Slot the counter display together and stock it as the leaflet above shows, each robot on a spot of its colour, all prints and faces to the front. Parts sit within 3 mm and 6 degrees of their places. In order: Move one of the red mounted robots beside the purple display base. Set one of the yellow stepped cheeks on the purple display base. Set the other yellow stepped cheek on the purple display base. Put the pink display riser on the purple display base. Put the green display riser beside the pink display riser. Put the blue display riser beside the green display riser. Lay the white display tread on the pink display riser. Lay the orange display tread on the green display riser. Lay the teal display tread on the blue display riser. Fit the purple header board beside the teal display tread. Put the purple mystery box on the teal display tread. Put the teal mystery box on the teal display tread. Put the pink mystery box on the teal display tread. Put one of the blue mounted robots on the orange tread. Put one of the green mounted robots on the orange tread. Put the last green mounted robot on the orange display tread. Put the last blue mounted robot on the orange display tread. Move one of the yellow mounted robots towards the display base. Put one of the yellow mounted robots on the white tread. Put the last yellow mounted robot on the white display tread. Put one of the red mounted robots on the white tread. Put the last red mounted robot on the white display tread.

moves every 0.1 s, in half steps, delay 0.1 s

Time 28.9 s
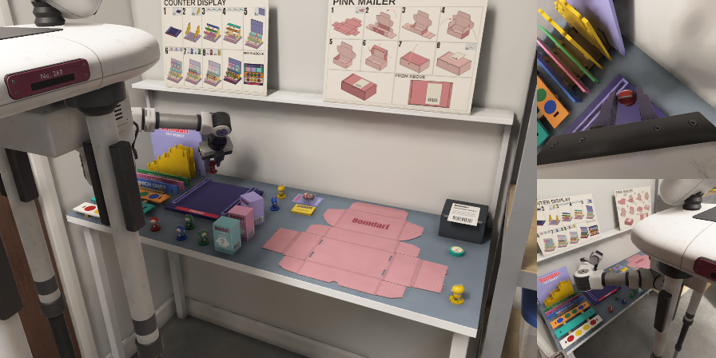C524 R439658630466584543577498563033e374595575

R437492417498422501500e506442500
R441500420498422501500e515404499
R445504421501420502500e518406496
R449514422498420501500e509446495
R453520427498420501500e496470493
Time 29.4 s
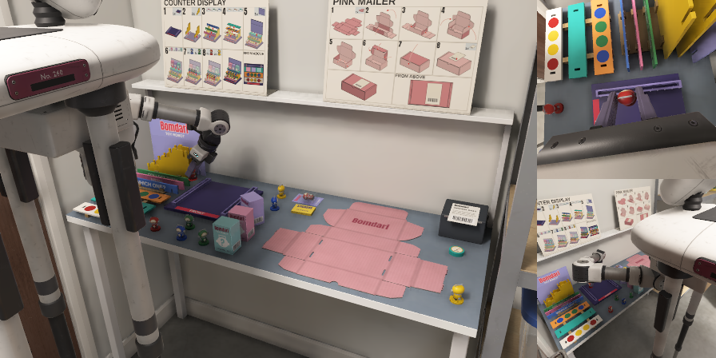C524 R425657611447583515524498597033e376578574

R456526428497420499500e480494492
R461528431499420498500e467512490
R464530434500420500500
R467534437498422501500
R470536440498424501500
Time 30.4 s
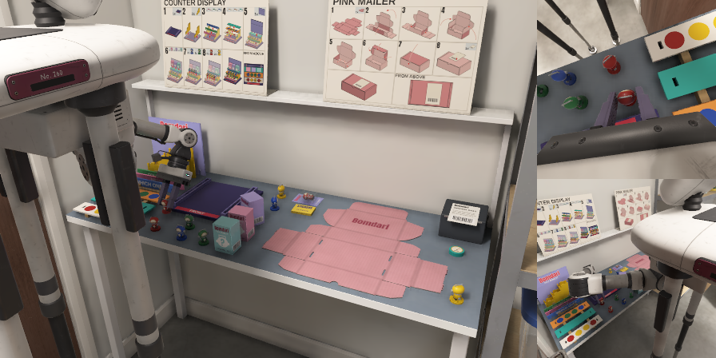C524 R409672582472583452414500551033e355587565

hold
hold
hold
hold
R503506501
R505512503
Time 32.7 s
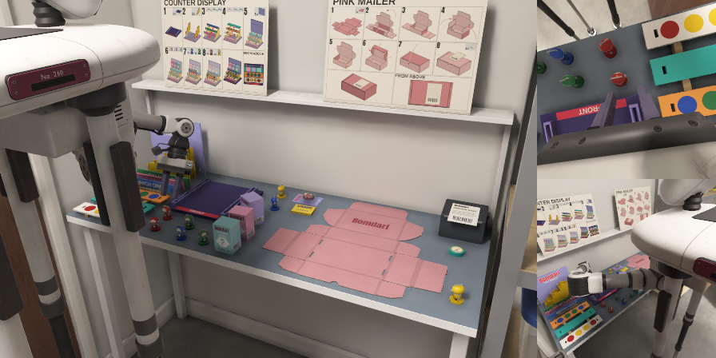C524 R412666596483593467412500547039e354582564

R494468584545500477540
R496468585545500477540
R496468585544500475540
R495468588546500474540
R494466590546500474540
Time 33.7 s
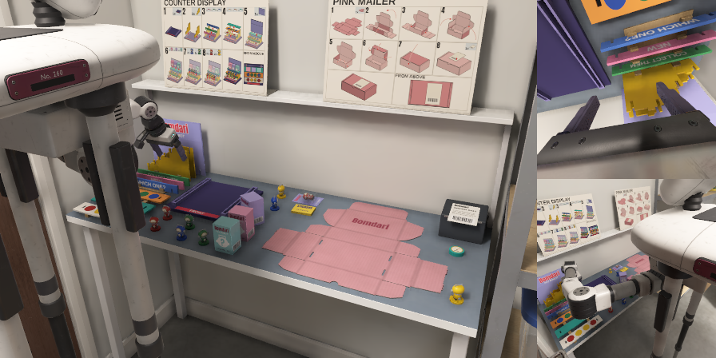C524 R408647643526584548412501547100e335585547

R498484553527500485500
R498490539520500489500
R500496519
R500500506
hold
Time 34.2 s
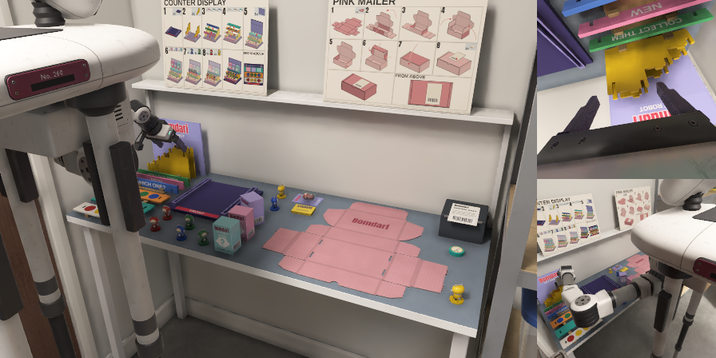C524 R408645650531576557412501547100e334590546

hold
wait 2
R508514510
R511528522
R516538529
R516540530
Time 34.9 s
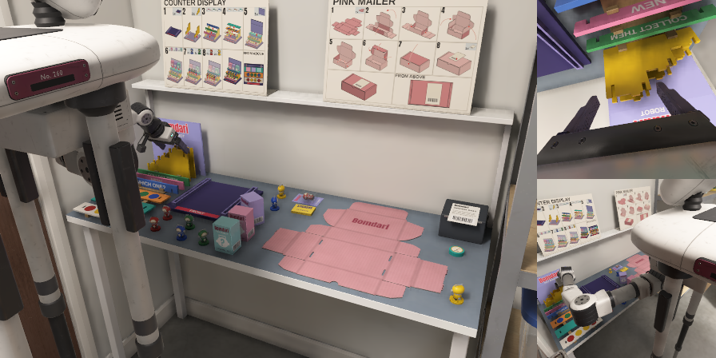C524 R411651655532576557412502547100e337593550

R514536525
R508526518
R503514510
hold
hold
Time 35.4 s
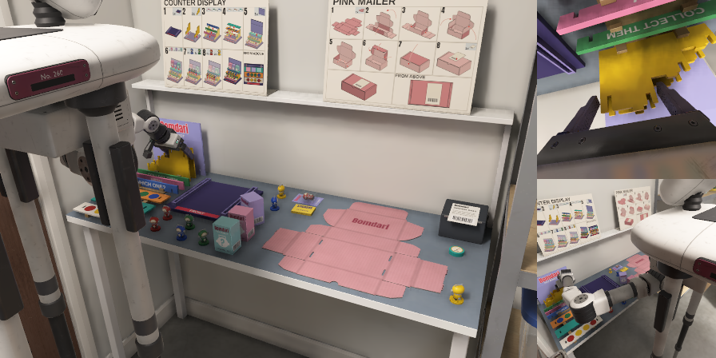C524 R412655658531576557412501547100e340597553

R500498500500500500470
hold
R500500500
hold
hold
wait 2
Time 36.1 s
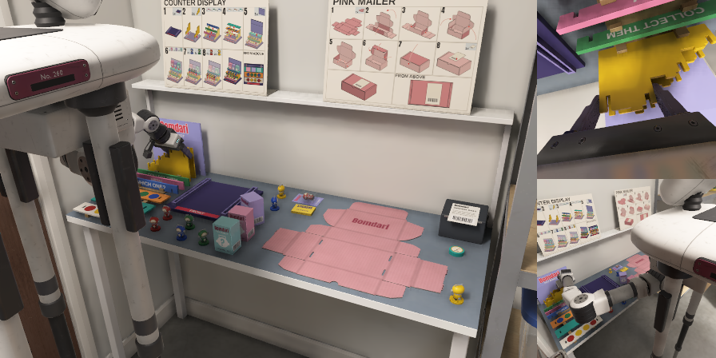C524 R412655658532576557412502547085e340597553

hold
R500482500
R500464500
R505454496500496500500
R514456491500490500500
R532460481500476500500
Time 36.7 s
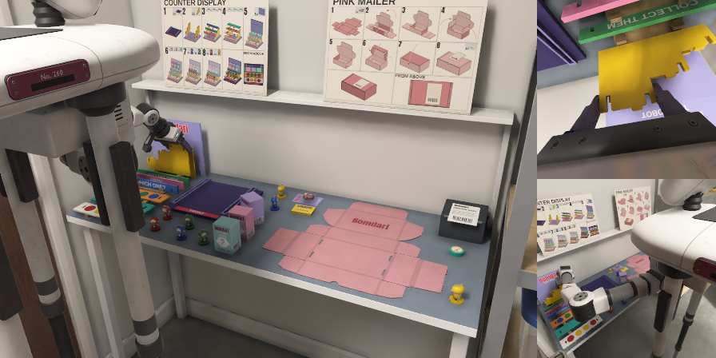C524 R414646657528576558409502542085e340592553

R553464468500464500500
R566466457500454500500
R571472454500448500500
R572482451500446500500
R572492449501446497500
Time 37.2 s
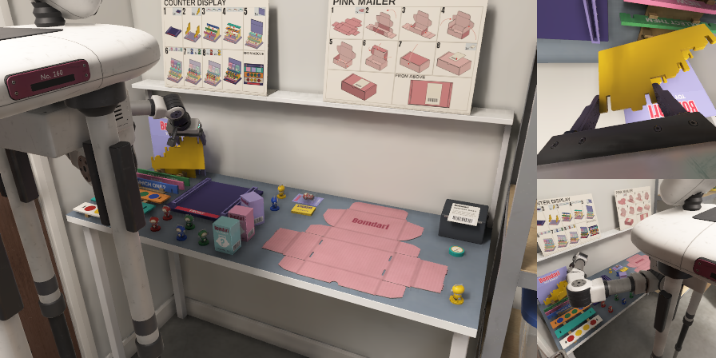C524 R432640645501577564400502500085e351585562

R571502447501448497500
R571508446500448500500
R571512447500446500500e605502552
R571514447500446500500
R569514448502446499500
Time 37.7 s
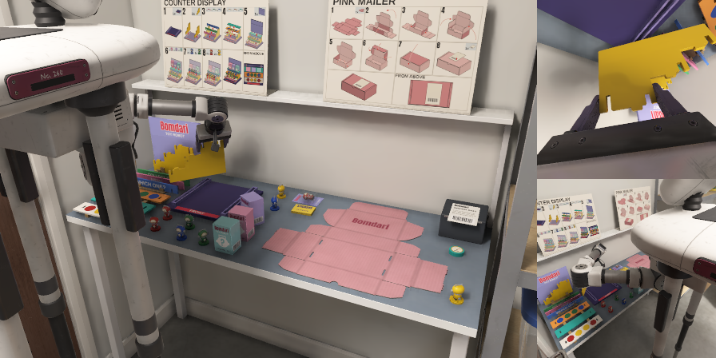C524 R448642632474577559410502457085e376586576

R571514446500448500500e622488527
R573514447500448500500e631460516
R572510449502448499500e632456505
R566510451502452499500e616466496
R558510458502458499500e602476490
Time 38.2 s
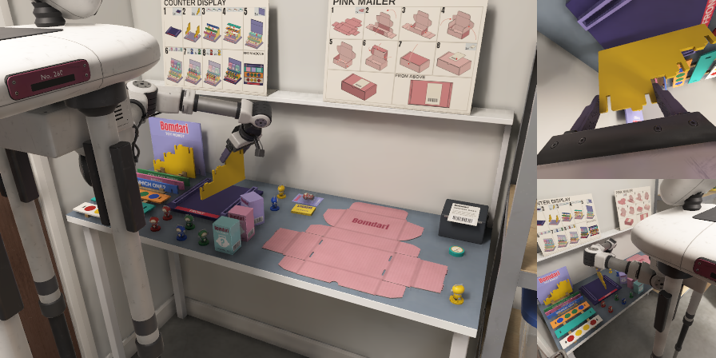C524 R469646617449576539442503419085e410579579

R545508469500470500500e580484489
R531508479500480500500e555484488
R515506489500490500500e527492493
Re508496498
hold
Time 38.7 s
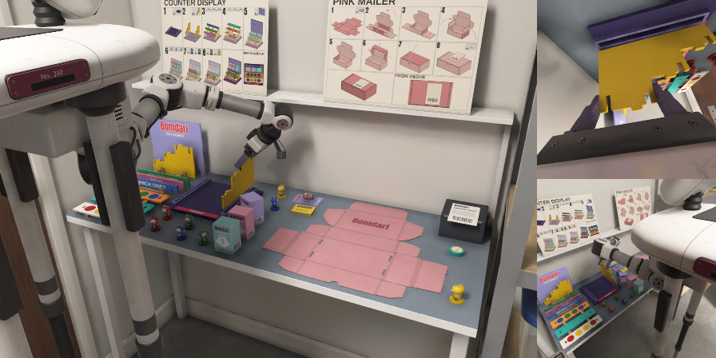C524 R474647613444576532453503412085e423576577

hold
hold
R500502500
R502506499499500498500
R501508497
R501508497
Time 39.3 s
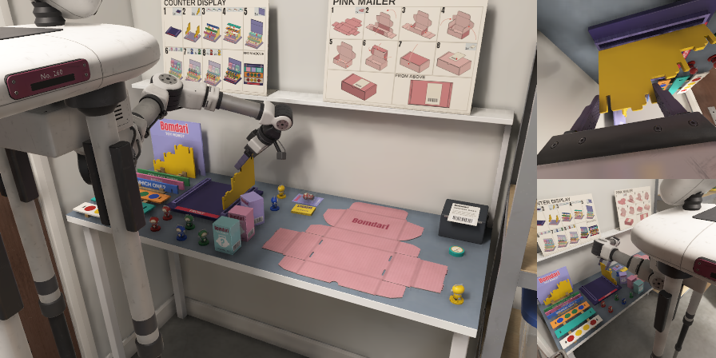C524 R474649613445577532453503412085e422577577

R501510497
R501510497
R499510498
R499510498
R499510498498500501500
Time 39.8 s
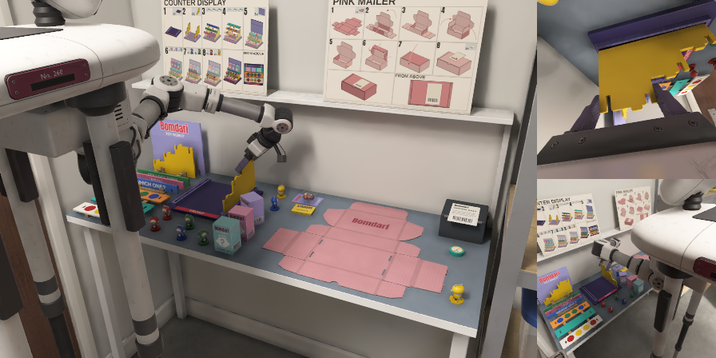C524 R475651612444577532453503412085e423578577

R500508500
R501508502496500501500
R501508502
R501510502
R501510502498500501500
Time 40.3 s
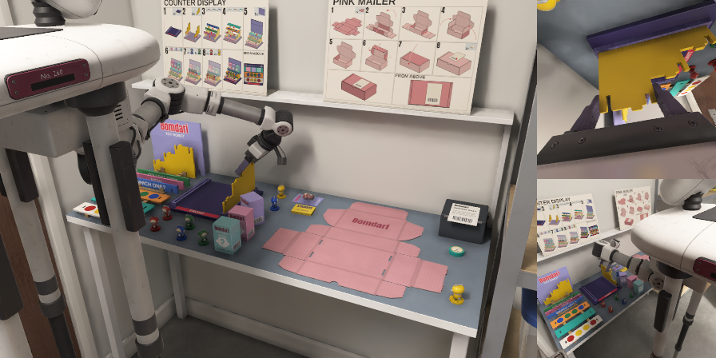C524 R475654612444577530453501412085e423580577

R500508500
hold
hold
hold
R500500500
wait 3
R500500500500500500515
hold
hold
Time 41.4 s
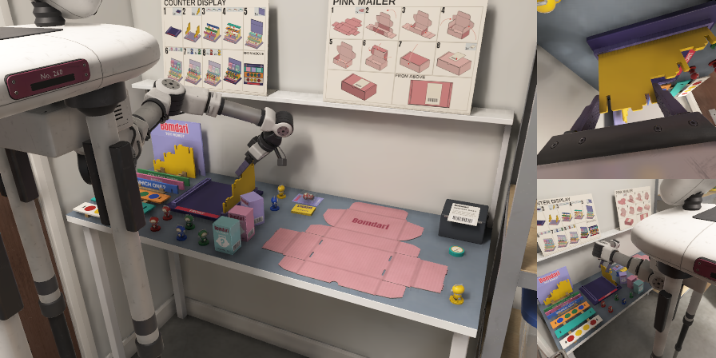C524 R475654612444577530453500412085e424580577

hold
hold
hold
R504496499
R513484494e517478493
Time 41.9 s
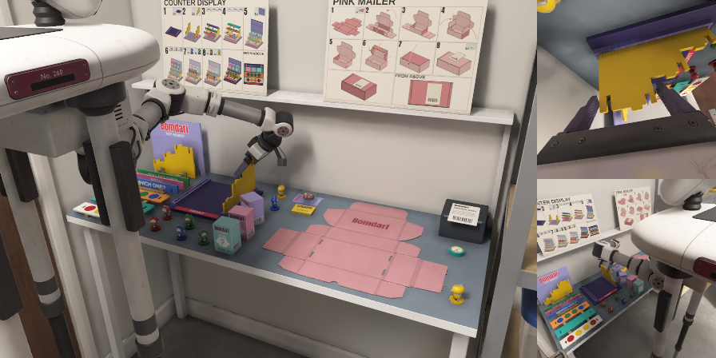C524 R475654612444577530453500412100e424580577

R522472489e525464488
R525464486
R516462491500506500500
R498460501501518502500
R477456514501530502500
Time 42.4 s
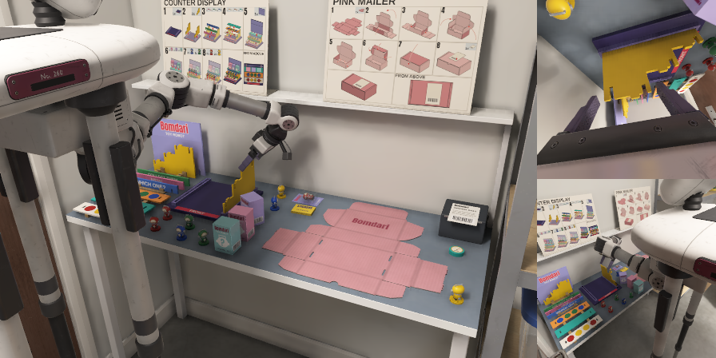C524 R479645610445577533448500415100e426572575

R460456526501538502500e429458502
R447462536503544501500e412462501
R438478548503548501500e401466499
R431494554501550502500e387492501
R426504558501548502500e374520501
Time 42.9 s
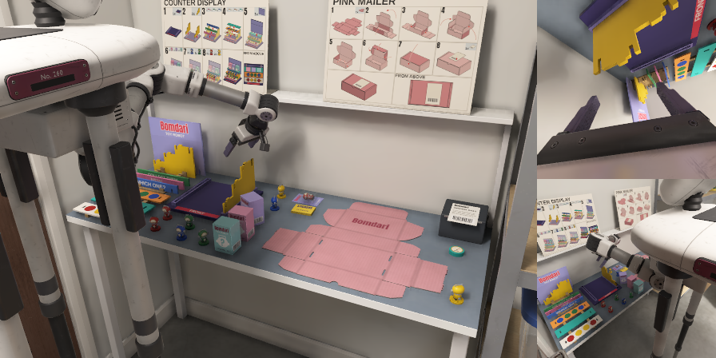C524 R465637621462575554418501442100e402563575

R423512561500548500500
R421514561500548500500e373514478
R419514560500548500500e369530471
R418516558497548499500
R416514559497548499500
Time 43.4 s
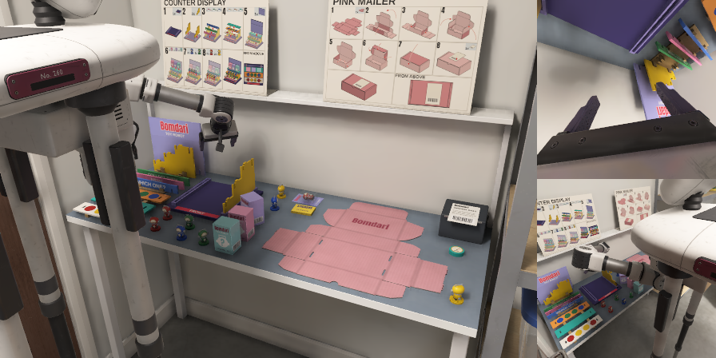C524 R444641637490576565402501483100e369570569

R417512556500550500500
R419512554500550500500
R418512552498548501500
R422512551496546501500
R431508546498544501500
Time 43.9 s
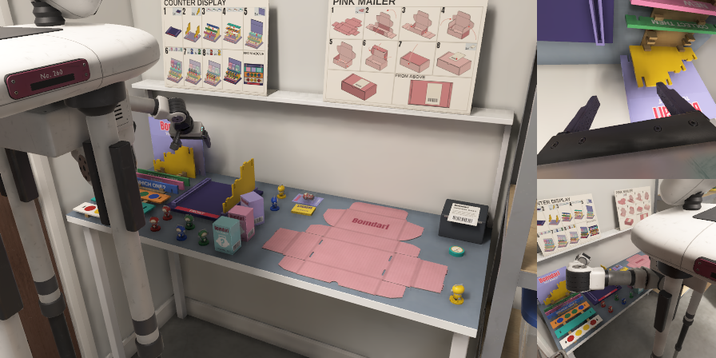C524 R424644650515576563403501522100e348572557

R443506538500538500500
R459506528500526500500
R475506519500516500500
R490504509500508500500
hold
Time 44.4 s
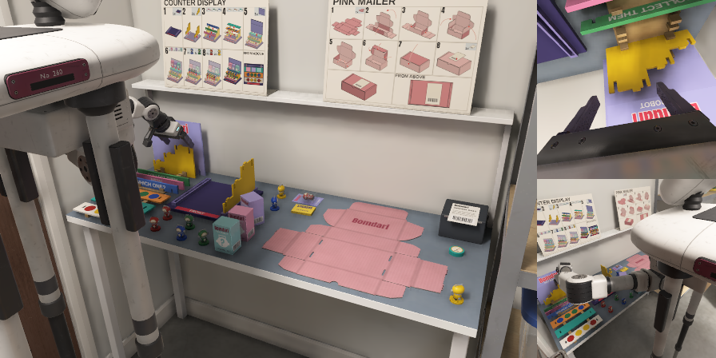C524 R413645658531576557411502546100e343577554

R502500499
hold
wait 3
R499500498
hold
hold
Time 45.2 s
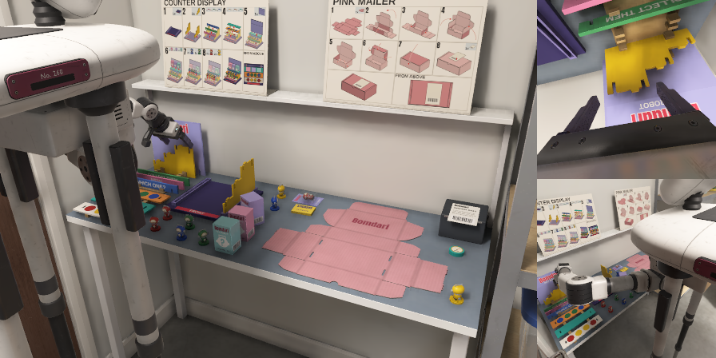C524 R413645658531576557411502546100e343577554

hold
R505516509
R509530520
R513540527
R516540529
R514534525
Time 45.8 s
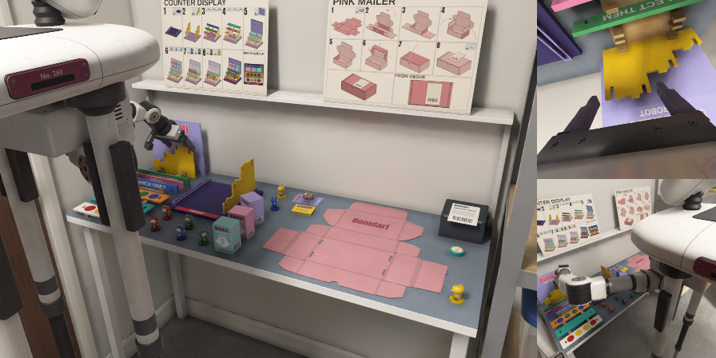C524 R415652663531576557411502546100e347582559

R510524518
R505512509
hold
hold
R500500500498500501470
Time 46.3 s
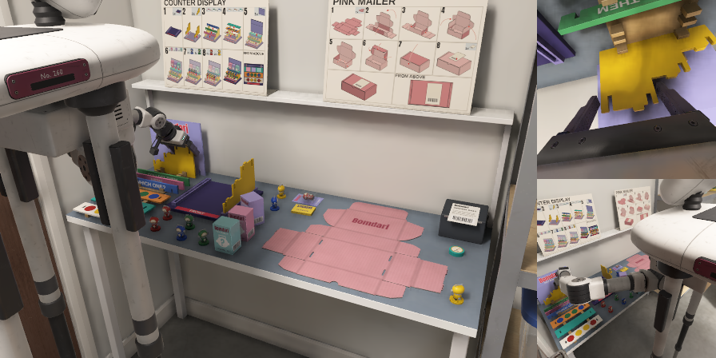C524 R417655666531576557411502546100e349585561

hold
hold
hold
hold
hold
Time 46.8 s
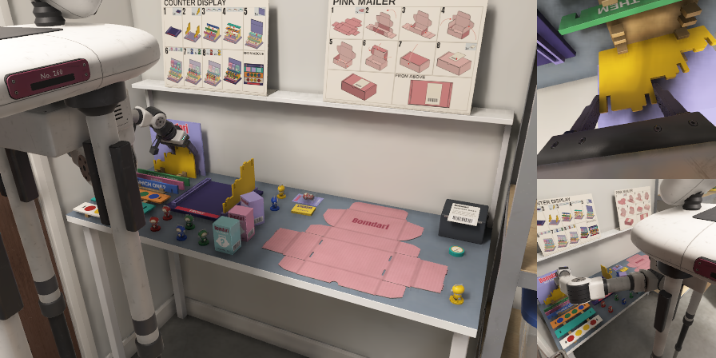C524 R417655666531577556411502546085e349585561

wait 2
R498482501
R500466500
R499458498501498502500
R501460489501492502500
R507468468501476502500e499456490
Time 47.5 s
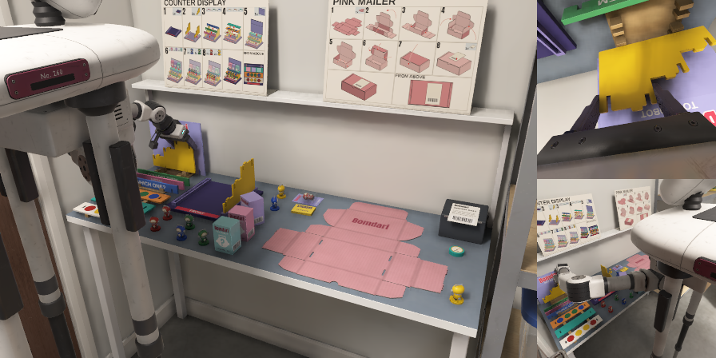C524 R417647664528577558409501542085e349580560

R513474450501458504500e503450491
R518476438501442504500e515458499
R521474436501430504500
R523478446503426503500
R524484458503426501500
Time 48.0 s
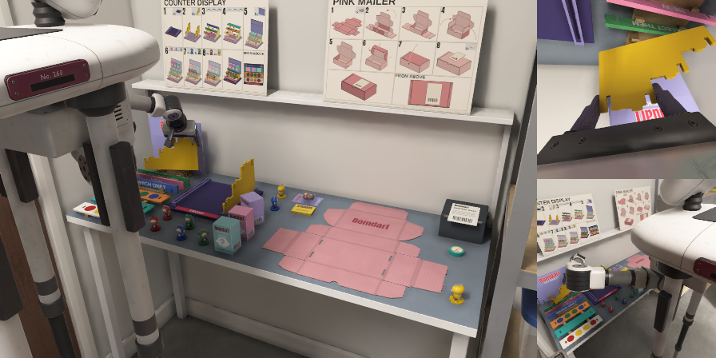C524 R421642650494577564400498493085e355570561

R525494467504424499500
R526502470503424497500
R526512470503426497500e589516547
R526518469501428496500e587520541
R523520467501434496500e576522532
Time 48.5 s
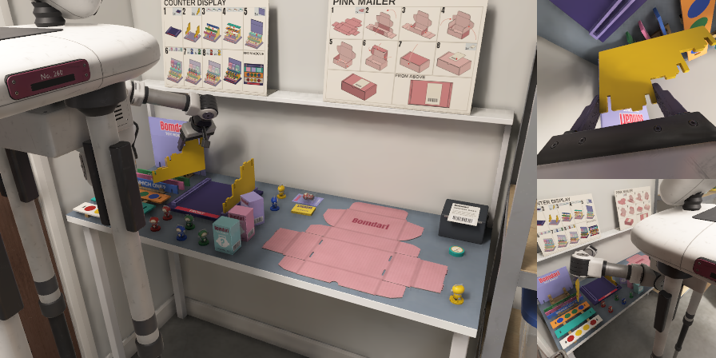C524 R428644640455577545431501428085e376572573

R520520470501442496500e567518525
R516520478501458497500
R510518484502472499500
R504510492502486499500
R501502497
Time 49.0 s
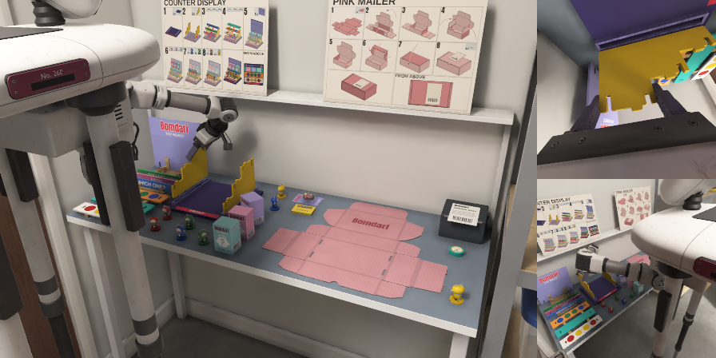C524 R431648636445577531454503411085e387577577

hold
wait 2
R500502500
R500506500
R500510500497500499500
R500512500
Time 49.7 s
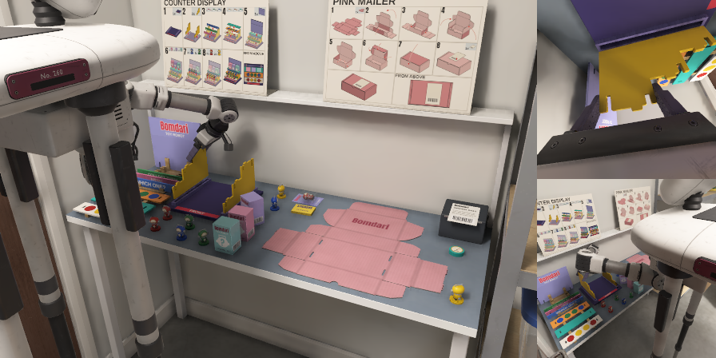C524 R431649636445578531454503411085e387577577

R499512498
R499510498
R499510498
R500510500
R500510500498500501500
